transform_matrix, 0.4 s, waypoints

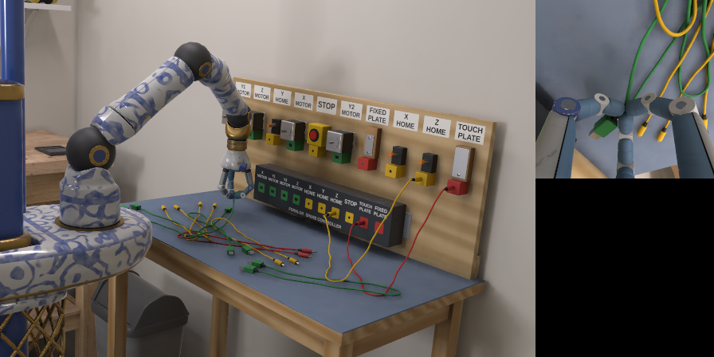R 581 100 57, -1 0 -100, -56 83 0, 2, tips 0 -9 132, 9 5 133, -6 5 132. Base. Camera -687 -1415 582, 66 72 -23, 74 -66 7
matrix: -0.831 -0.556 -0.007 0.581 -0.556 0.831 -0.003 0.100 0.008 0.002 -1.000 0.057; gripper: 0.002; thumb: 0.000 -0.009 0.132; index: 0.009 0.005 0.133; middle: -0.006 0.005 0.132
base: 0.000 0.000 0.000

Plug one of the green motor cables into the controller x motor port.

matrix: -0.896 -0.441 0.056 0.579 -0.442 0.897 0.002 0.098 -0.051 -0.023 -0.998 0.082; gripper: 0.000; thumb: 0.000 -0.006 0.130; index: 0.004 0.002 0.129; middle: -0.003 0.002 0.129
